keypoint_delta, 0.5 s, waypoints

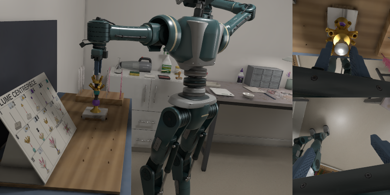R 416 45 1848, 0 100 0, 74 0 67, 110. L -224 289 1286, -1 100 0, 10 0 99, 34. Base. Camera 548, 3 30 95, 99 -11 0

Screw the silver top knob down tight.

R500501500501500501501501501 L500500500447500472553501529
